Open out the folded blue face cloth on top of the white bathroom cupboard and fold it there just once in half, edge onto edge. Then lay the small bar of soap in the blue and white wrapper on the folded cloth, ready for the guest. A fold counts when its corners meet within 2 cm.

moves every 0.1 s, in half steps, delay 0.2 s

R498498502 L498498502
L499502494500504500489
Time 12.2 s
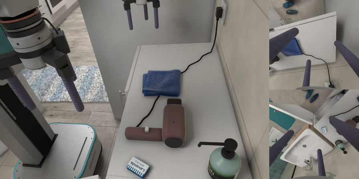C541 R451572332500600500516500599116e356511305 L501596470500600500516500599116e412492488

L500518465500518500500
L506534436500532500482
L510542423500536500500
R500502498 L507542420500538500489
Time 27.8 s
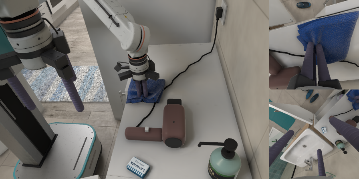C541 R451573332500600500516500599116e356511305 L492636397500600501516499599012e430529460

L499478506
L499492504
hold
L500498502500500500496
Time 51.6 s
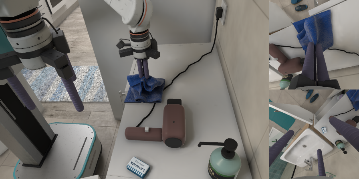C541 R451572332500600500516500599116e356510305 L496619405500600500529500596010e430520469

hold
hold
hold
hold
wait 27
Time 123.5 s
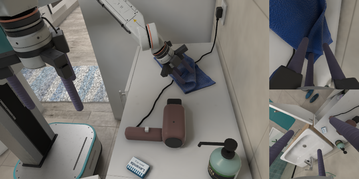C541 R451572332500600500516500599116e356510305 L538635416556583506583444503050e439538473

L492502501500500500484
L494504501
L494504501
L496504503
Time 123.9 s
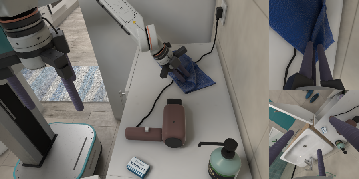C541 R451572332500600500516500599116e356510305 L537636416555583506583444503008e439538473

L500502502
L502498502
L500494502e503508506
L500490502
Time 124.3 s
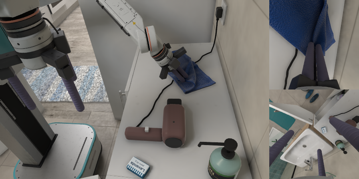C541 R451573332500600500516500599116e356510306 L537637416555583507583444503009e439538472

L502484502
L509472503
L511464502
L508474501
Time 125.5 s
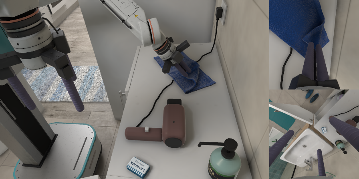C541 R451572332500600500516500599116e356510306 L540630416555583507583444503009e439537474

hold
hold
hold
hold
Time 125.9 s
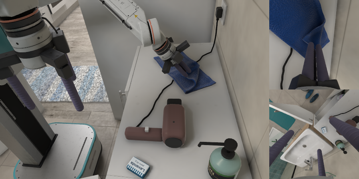C541 R451572332500600500516500599116e356510306 L540631416555583507583444503009e439538474

L497492480492492491516
L499490458485484482535
L500492447483484481500
L500492447485484480540e482500454
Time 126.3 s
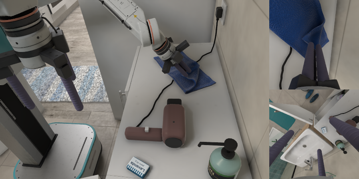C541 R451572332500600500516500599116e356510306 L540630415558582506581442506009e438537472

L508496448490490475540e483516444
L516504451496496472500e487536443
L522512470501500480500e494544464
L525514494500500488500e502538486
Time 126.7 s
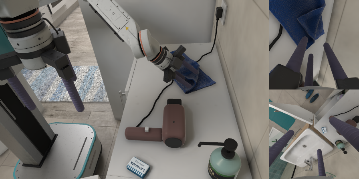C541 R451572332500600500516500599116e356510306 L541629403569572505570431521065e434537461

L526508510
L523500515
L521492515
L520490511500502500500
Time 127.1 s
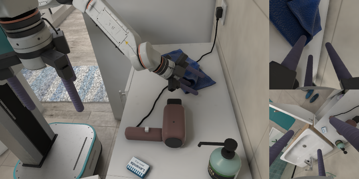C541 R451573332500600500516500599116e356510305 L546632399576564505562425522065e434545456

L522488509500506500500
L524484508500508500500
L524478508500510500500
L521480507500512498500
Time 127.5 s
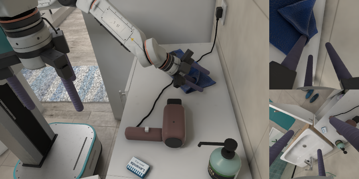C541 R451572332500600500516500599116e356510305 L551630401576564503563425521065e435548458

L511486504
hold
hold
hold
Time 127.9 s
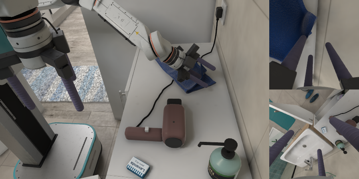C541 R451572332500600500516500599116e356510305 L556627402577564498563424516065e437548461

hold
L480476526495498507500
L459454547490494514500
L449440559488492516500e497404571
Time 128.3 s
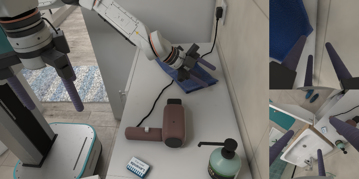C541 R451572332500600500516500599116e356510305 L556626402577564498563424516065e437548461

L440446566489492518500e493412582
L435454575489490520500
L430466582489488522500
L429474586491486522500
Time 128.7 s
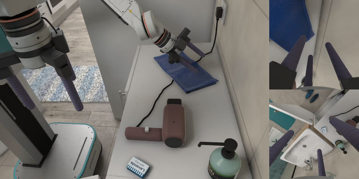C541 R451572332500600500516500599116e356510305 L546616414570571497570433525065e436527475

L429480588491486522500e480452590
L431482586491488522500
L429482588491488522500
L427482589494486523500
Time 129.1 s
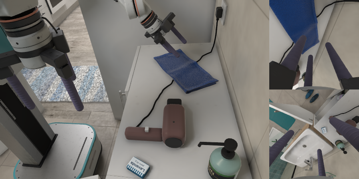C541 R451572332500600500516500599116e356510306 L531610432559581497576446537065e430512494

L427484587494486523500e468480590
L428486583493486521500e466486591
L428490581493486519500
L429494576495486519500
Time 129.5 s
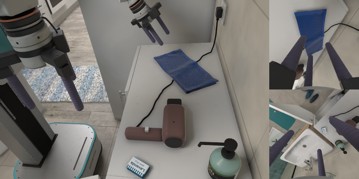C541 R451572332500600500516500599116e356510305 L515606451546589497579461548065e423505514

L429494572497486519500
L426492571497486519500e458492564
L426494569497486517500e456498566
L428498570497486517500e453500562
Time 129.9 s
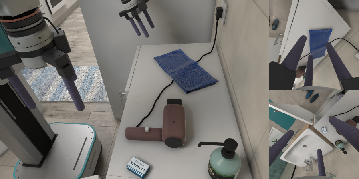C541 R451572332500600500516500599116e357510306 L500604468534594496578474557065e414501531

R498498502 L500500502500500500500
hold
hold
R496498503
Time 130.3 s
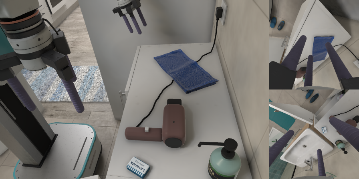C541 R451573332500600500516500599116e356510305 L493604474529596497576479561065e409501537

L498498502
hold
Le498492488
Le492478473
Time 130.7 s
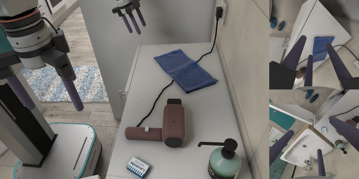C541 R451572332500600500516500599116e356510306 L493604475529596497576479561065e409501537

R498498500 Le490470465
L498498498e490470461
Le490472461
Le490474461
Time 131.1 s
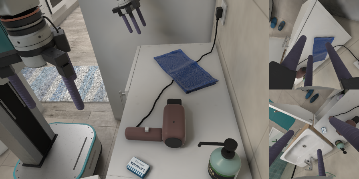C541 R451572333500600500516500599116e357510306 L493604475529596496576479561065e408497533

Le490478465
hold
L498498500
hold
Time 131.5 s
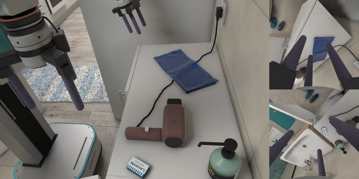C541 R451572333500600500516500599116e357510306 L493604475529596496576479561065e406491524

hold
hold
hold
R506506497500500498492
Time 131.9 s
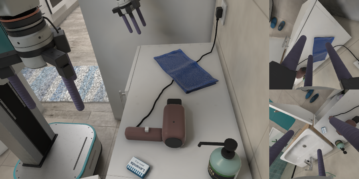C541 R451572333500600500516500599116e356510306 L493604475529596496576479561065e405491524

R527532492495498493500
R548560484490498487484
R558572481487498484500e531528493
R560572480487496482492e531532491
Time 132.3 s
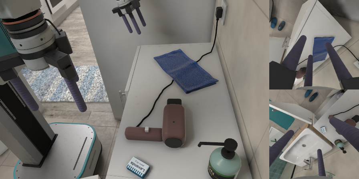C541 R453575332502600498516501599116e358511305 L493604475529596497576479561065e405491524

R560572480489496482500e532530495
R560572480489498482492e532528497
R560570480487498482500e536528500
R560570482487496482492e537528502
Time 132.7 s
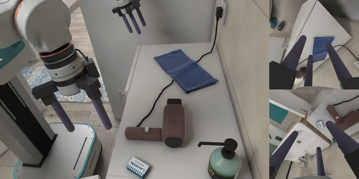C541 R467591328514598489514509599093e365517304 L493604475529596497576479561065e405491524

R560572482487496482500e537528504
R558572481487496482496e537528506
R550574484489498484500e535530504
R537576488492498487500
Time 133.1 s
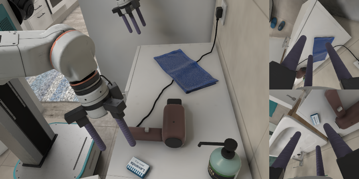C541 R480608323526595480514516598076e374523305 L493604475529596497576479561065e405491524

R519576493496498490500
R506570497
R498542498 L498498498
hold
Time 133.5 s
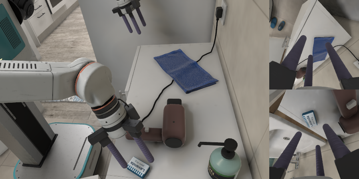C541 R489625321534591475514521597072e382529307 L493604475529596497576479561065e405491524

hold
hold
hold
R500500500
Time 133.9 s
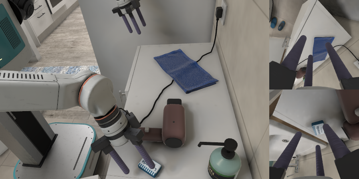C541 R489630321535591475514521597072e383531307 L493604475529596497576479561065e405491524

R516502499500502500497e518508509
R547502501500506500500e543516526
R561506500500508500500
R557514501498506500500 L498498502
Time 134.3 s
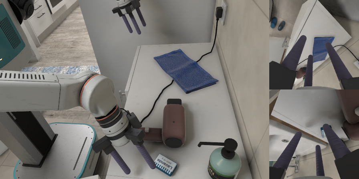C541 R491631320534591475514521597072e384531308 L493604475529596497576479561065e405491524

R539522502498504500500
R516530499
R503528495500500498474
R495518495
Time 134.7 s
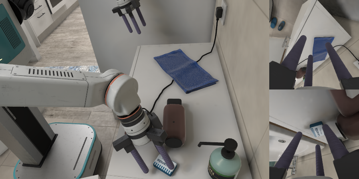C541 R503634321532591473519522596069e396535316 L493604475529596496576479561065e405491524

R496502501
hold
hold
R500500498500500500494
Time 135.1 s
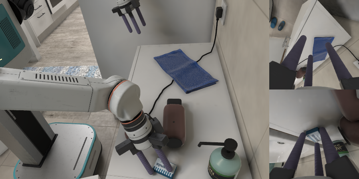C541 R503638321533590473519522596048e397537316 L493604475529596496576479561065e405491524

hold
hold
hold
hold
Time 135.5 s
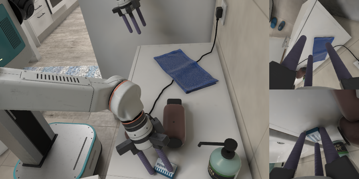C541 R503638321533590473519522596048e397537316 L493604475529596496576479561065e405491524

R492476499e491494493
R488452500502500500500e482482489
R488440500e480476491
R490446500e483478495
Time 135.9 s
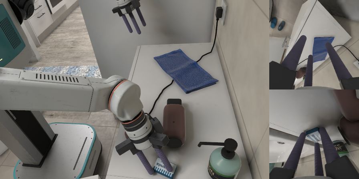C541 R503636321533590473519522596048e396536315 L493604475529596496576479561065e405491524

R492466501e491488497
hold
hold
hold
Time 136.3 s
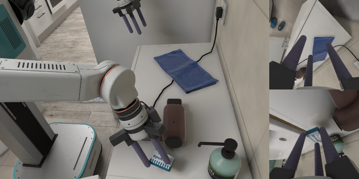C541 R501626321533591474519521596048e391531313 L493604475529596497576479561065e405491524

hold
hold
R486462527500492500500
R477428556500484500500
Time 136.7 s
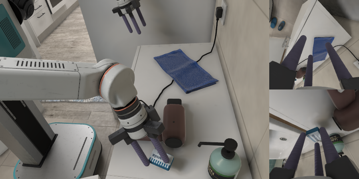C541 R501626321533591474519521596048e392531314 L493604475529596496576479561065e405491524

R482426578500480500500e482466503
R492444588500478500500e498476511
R507468594500478500500e516482524
R518486600500476500500e530490534
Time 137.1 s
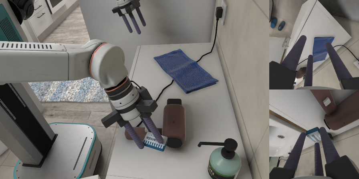C541 R498614332536591477509521597048e388525314 L493604475529596496576479561065e405491524

R521496604500476500500e537498539
R523496604500478500500e537500541
R521494602502478500500e537502543
R521494602502476500500e537504543
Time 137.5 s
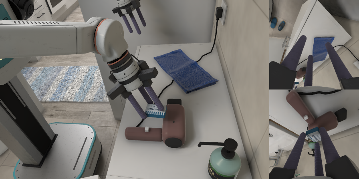C541 R501610354539591483492522597048e394523321 L493604475529596497576479561065e406491524

R523496602502476498500e540508546
R526500601502476498500e540512548
R528504601500476500500e543520552
R532504598500476500500e543524556
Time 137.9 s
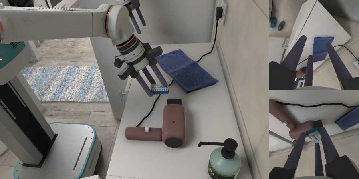C541 R507609377541591491475521594048e402523331 L493604475529596496576479561065e405491524

R536508596502476498500e541530556
R536506597502474498500e542536560
R538508595500474498500e541542564
R541512593502476498500e539546569
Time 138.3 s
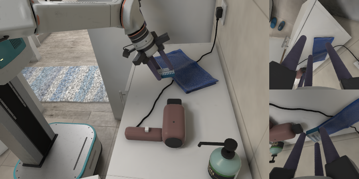C541 R515612399541591499457521588048e412528343 L494604475529596497576479561065e405491524

R545516592502476498500e534550573
R545516592502474498500e531554580
R540522587502476498500e528558585
R537530581501480496500e522562586
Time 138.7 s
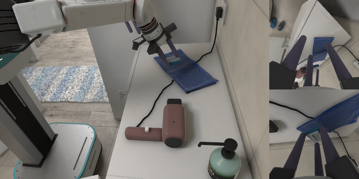C541 R524614421541591507441521578048e420538359 L493604475529596496576479561065e405491524

R535544567499486496500
R529552554501492496500
R523554543501496496500
R517552532501498496500
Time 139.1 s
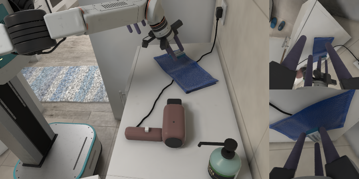C541 R533622440540591513430521568048e425551379 L493604475529596496576479561065e405491524

R509540517
R502528502
R499514494500500498500
hold
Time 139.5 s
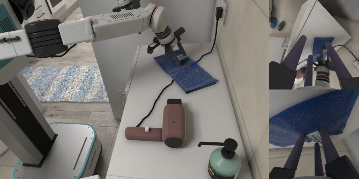C541 R537633448541590515428521567048e425562392 L493604475529596496576479561065e405491523

hold
hold
hold
hold
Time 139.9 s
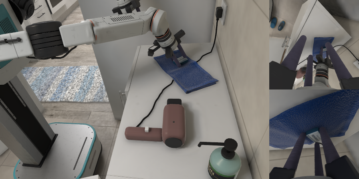C541 R537635447541590515429522567048e425563392 L493604475529596496576479561065e405491524

hold
R493496497
hold
hold
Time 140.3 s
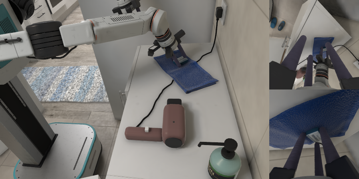C541 R537635448541590515429522567048e425563392 L493604475529596496576479561065e405491524

hold
hold
hold
R499500496500500500516
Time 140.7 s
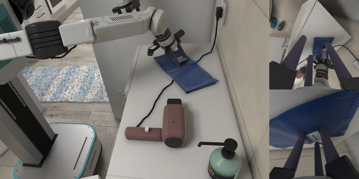C541 R537635448541590515429522567048e425562391 L493604476529596496576479561065e405491524

R496490499
R489456496
R484426488
R473426468500504502500e503448443
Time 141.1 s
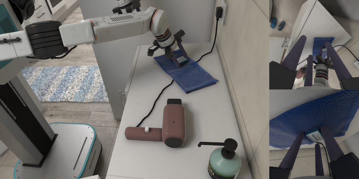C541 R537635447541590515429522567064e425562391 L493604475529596496576479561065e405491523

R458442452499506506500
R448448440499506508500
R441454426499508508500
R440458417500510510500
